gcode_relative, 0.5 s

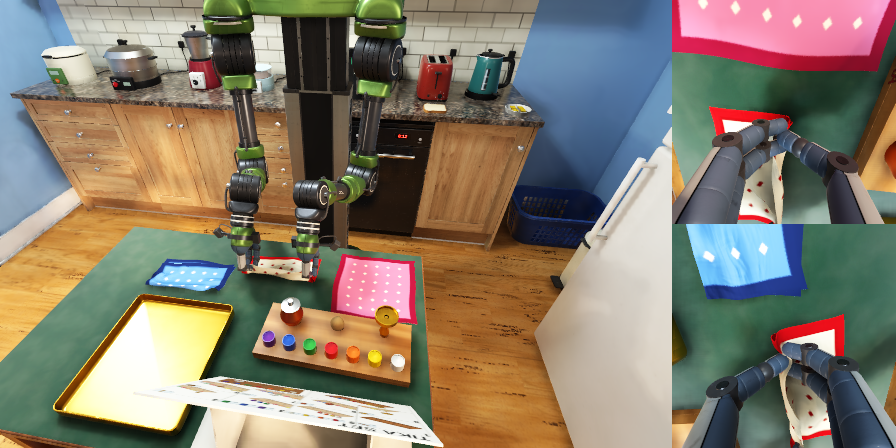R 529 -88 840, 0 0 -100, -100 1 0, 0, tips 0 -4 141, 12 7 144, -12 7 144. L 527 88 837, 0 0 -100, 100 0 0, 0, tips 0 1 141, 12 -5 145, -12 -2 144. Base. Camera 1143 258 1534, -77 -12 -63, -15 99 0

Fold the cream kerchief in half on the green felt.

T1 G91 G1 X17.6 Y-0.6 Z-15.1 A0.0 B0.0 C0.0 S0.1
T2 G91 G1 X19.5 Y-0.2 Z-12.3
